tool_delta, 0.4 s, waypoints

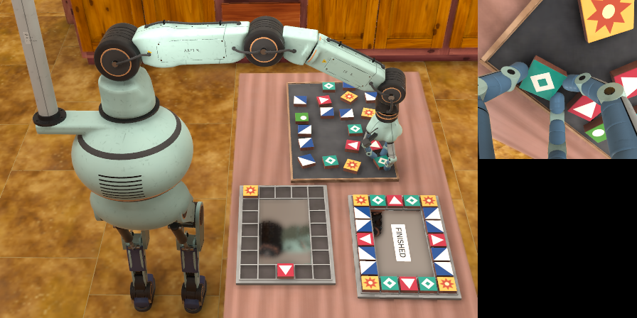R 349 1316 1380, -1 100 2, -31 -2 95, 34, tips 0 -44 147, 12 8 147, -14 8 147. Base. Camera 2104, -3 69 72, 100 4 0

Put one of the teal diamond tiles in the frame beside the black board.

R512499468500500503485t500509499i497495498m503495498 B500500500
